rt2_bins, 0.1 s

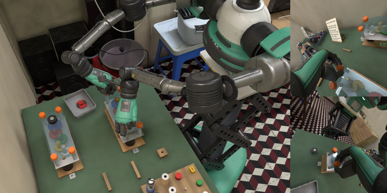R 494 -169 153, 0 0 -100, -88 48 0, 14, tips 15 34 123, 24 63 125, 5 63 124, -10 43 56, -22 42 51. L 492 35 153, 0 0 -100, -56 -83 0, 15, tips 16 -33 124, 23 -62 125, 6 -64 125, -10 -43 56, -22 -42 51. Base. Camera 664 627 1085, -26 -58 -77, -91 41 0

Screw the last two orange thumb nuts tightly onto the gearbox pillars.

0 129 129 126 128 128 128 255 128 129 128 128 128 128 128 128 128 128 128 128 128 128 128 127 128 125 128 128 128 255 128 128 128 128 129 128 128 129 128 128 128 128 128 128 128 128 128 128
